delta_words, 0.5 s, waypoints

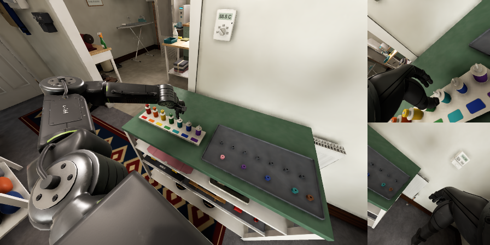R 536 278 -86, 0 100 0, 61 0 79, 81, tips 13 -10 103, 18 89 104, 3 90 105, -11 90 102, -24 88 86. L -21 443 489, 0 100 0, -40 0 -92, 32, tips 13 -17 105, 20 -62 106, 5 -62 105, -8 -34 55, -18 -33 50. Base. Head 38 46. Camera 561, 0 72 70, 100 0 0

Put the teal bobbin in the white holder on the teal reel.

R right 1 tipaway 0 L right 169 near 123 cw 10 open 1t500500500i500500500m500500501l501500499 B500500500 E499500
